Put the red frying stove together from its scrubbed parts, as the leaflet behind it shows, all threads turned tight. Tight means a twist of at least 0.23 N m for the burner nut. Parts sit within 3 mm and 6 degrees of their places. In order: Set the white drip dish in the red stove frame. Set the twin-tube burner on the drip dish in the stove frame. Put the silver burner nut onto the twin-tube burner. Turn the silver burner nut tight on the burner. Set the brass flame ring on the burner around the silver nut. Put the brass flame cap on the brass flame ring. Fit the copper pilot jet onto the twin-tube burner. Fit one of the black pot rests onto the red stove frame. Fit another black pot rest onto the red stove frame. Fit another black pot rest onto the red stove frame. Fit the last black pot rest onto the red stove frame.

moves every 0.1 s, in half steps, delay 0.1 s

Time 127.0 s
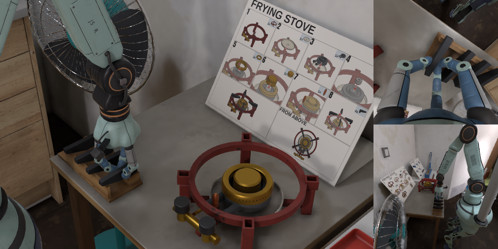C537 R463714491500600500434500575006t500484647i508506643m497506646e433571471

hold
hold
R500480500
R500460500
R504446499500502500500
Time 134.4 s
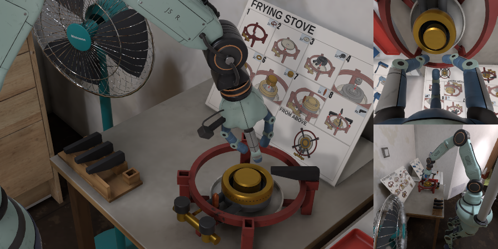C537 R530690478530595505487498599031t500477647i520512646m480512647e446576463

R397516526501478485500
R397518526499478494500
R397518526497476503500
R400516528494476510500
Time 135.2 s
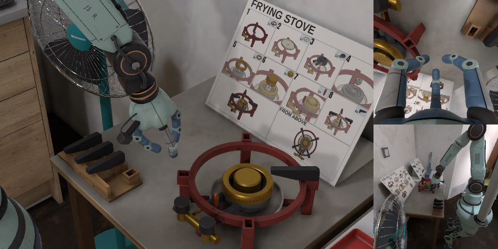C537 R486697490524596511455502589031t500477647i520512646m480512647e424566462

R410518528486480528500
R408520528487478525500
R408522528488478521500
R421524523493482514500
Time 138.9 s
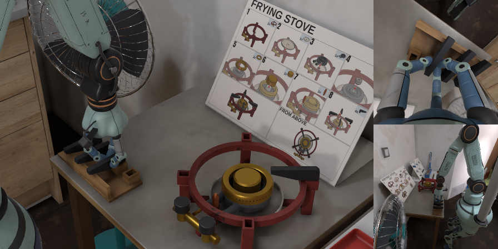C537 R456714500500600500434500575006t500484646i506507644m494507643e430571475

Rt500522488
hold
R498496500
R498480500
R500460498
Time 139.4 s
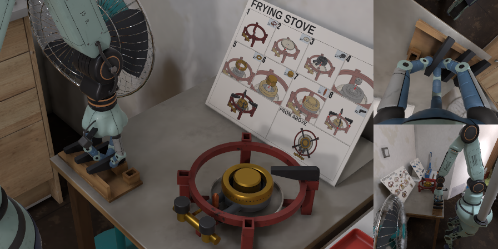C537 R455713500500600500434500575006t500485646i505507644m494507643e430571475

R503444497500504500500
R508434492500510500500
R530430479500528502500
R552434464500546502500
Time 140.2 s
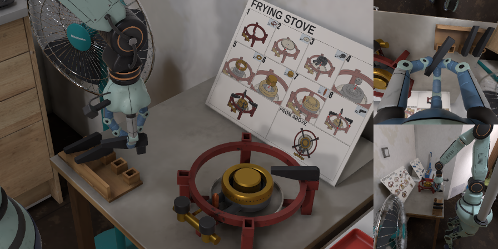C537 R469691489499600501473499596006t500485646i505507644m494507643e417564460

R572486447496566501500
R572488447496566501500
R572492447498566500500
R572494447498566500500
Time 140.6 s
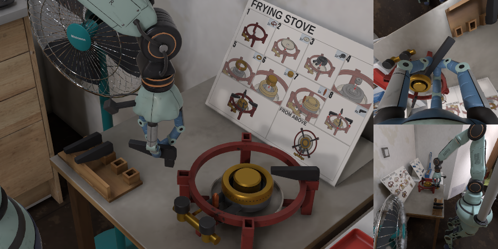C537 R487687476498600500529500596006t500485646i505507644m494507643e424566460

R572496447496566501500
R572498447497566503500
R572500447498566500500
R570500448498566500500
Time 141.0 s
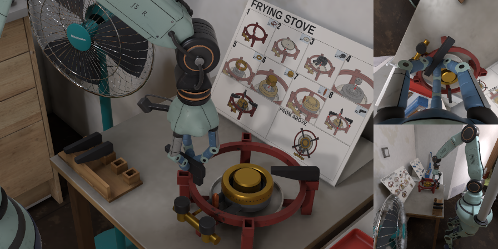C537 R502687464496600500571503570006t500485646i505507644m494507643e434569458

R572500447496566501500
R573504449496566501500
R572506447496566501500
R567508451496562501500
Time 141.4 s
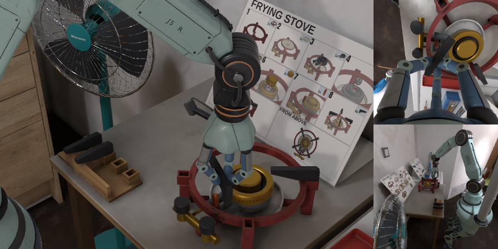C537 R518687452495600500596505527006t500485646i505507644m494507643e446575455

R553514460496550501500
R537518473498534500500
R518512488500516498500
hold
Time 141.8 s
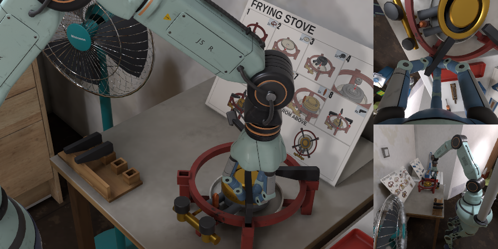C537 R528691445494600500600506494006t500485646i505507644m494507643e456582452

R498500500
hold
hold
hold
hold
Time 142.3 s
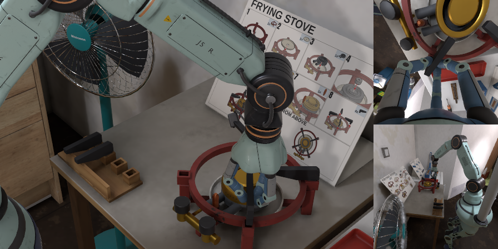C537 R528691444495600500600505494006t500485646i505507644m494507643e457582452

R500502502
R500504502502500502500
R500506502
R500508500
R500510502
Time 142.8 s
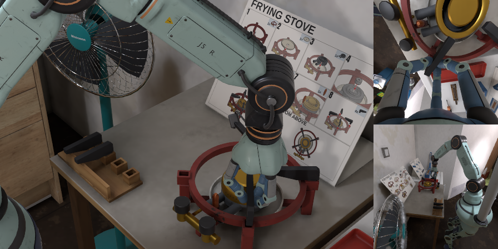C537 R528692445495600501600505494006t500485646i505507644m494507643e457583451

R501508504
R501508504
R500506500
hold
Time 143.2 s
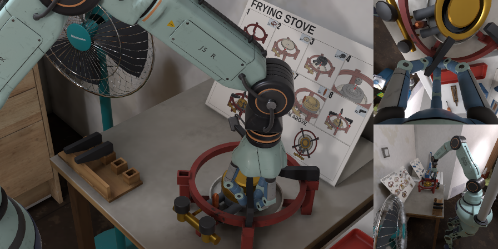C537 R528694445495600501600505494006t500485646i505507644m494507643e458584452

R500500500
hold
hold
R500512498
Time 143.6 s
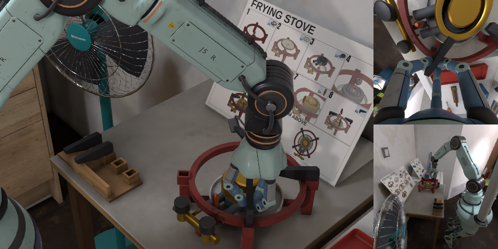C537 R528695445495600501600505494006t500485646i505507644m494507643e458584452

R502524498
R502520498
hold
R500502500
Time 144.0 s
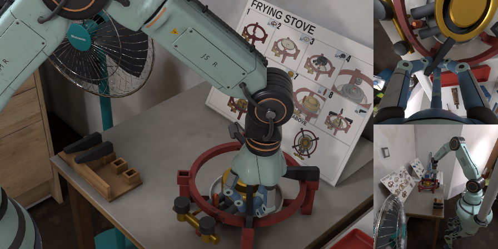C537 R528698445494600501600506494006t500485646i505507644m494507643e460585451

hold
hold
R500504500t500511495i490492493m510493494
Rt500501500i499500500m501500500
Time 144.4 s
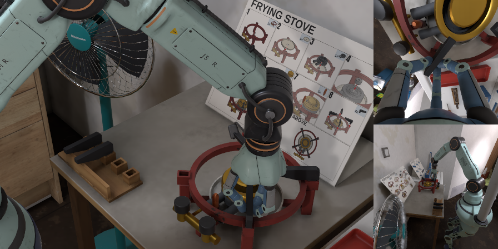C537 R528698445495600501600505494006t500485646i505507644m494507643e460585451

Rt500498500i502501500m498501500
Rt500496500i503502500m497502500
Rt500493500i509504501m492503501
Rt500493500i511503502m491503502
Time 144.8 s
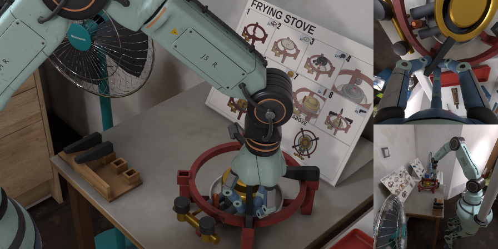C537 R528698445495600501600505494011t500482647i507509644m492508644e460585451

Rt500497500i510502502m491502502
Rm494502502
R500486500i503501501m496501501
R500462500
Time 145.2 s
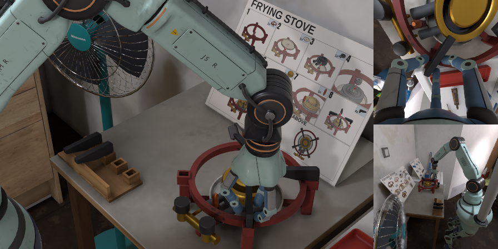C537 R528699445495600501600505494028t500476647i518511646m483511646e460585451

R495454503500496498500
R486464509499490494500i501500500m499500500
R470480523499478488500
R450492535500462480500
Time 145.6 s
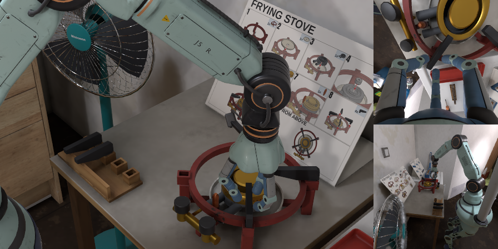C537 R527691446497600501600503497030t500476647i519512647m480512646e455581452

R436500545498452474500
R433506547496448472500
R433508547494446473500
R433510549493446475500
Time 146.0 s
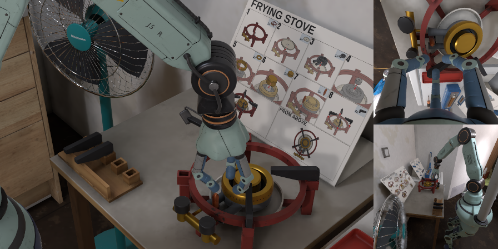C537 R517690454512599501596488525030t500476647i520512647m480512646e440571456

R431510550493446479500
R429512550492444481500
R430512552489444488500
R430512554489442496500
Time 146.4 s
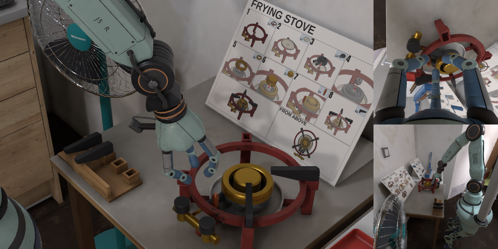C537 R501692466530595505570474566030t500476647i520512647m480512646e425566458

R430512554489442505500
R430512554486442509500
R432512554486444513500
R434514555487442515500
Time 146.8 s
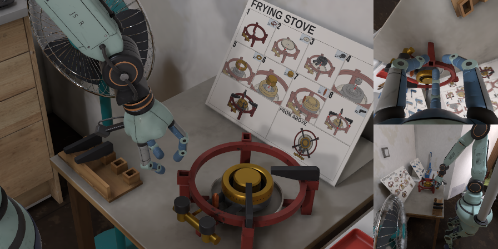C537 R486695478527596508535483592030t500476647i520512647m480512646e419564459

R434514555487442517500
R434514553487444517500
R434514553489444515500
R434516553491444514500
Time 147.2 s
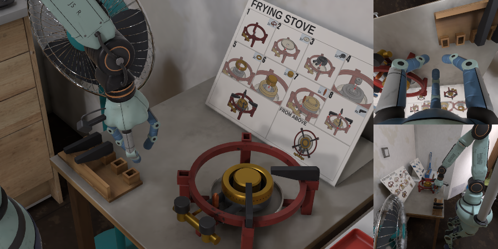C537 R471698490512599506494495600030t500476647i520512647m480512646e419564461

R432516556490442512500
R432518556492440510500
R437520551495446507500
R447520540497458505500
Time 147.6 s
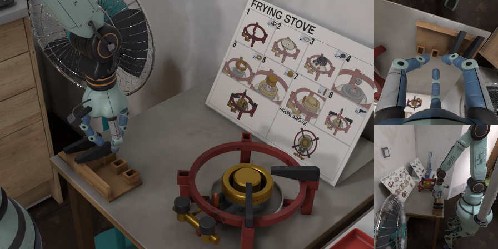C537 R456702502503600501453500588030t500476647i520512647m480512646e420566467

R467516526498472502500
R486510511500488502500
R497504503
R500502500
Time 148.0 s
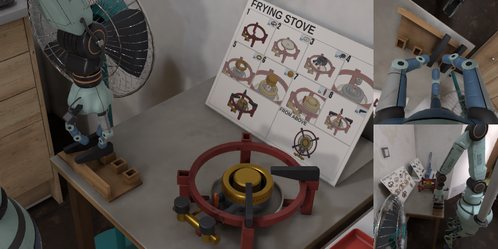C537 R448705508501600500434501575030t500476647i520512647m480512646e422567472

hold
hold
hold
R500516500
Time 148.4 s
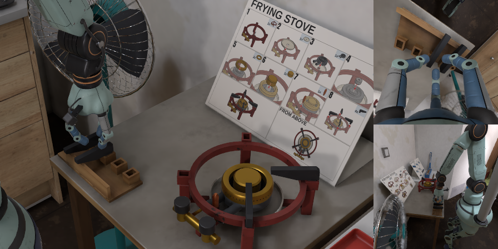C537 R448705508500600500434500575030t500476647i520512647m480512646e422567472

R502532502
R502538502
R500534502
R500522500
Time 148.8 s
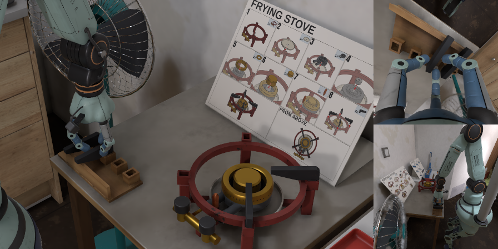C537 R448712508500600500434500575030t500476647i520512647m480512646e426570476

hold
hold
Rt500505500i496497500m503498500
hold
Rt500505500i496497500m504498500
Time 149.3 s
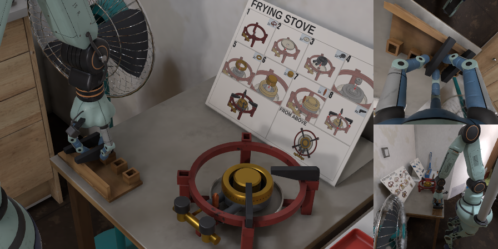C537 R448714508500600500434500575029t500478647i519511647m481511646e427571479

Rt500505500i495497500m504498500
Rt500505500i495497500m504498500
Rt500503500i499500500m504498500
Rt500500499m504497500
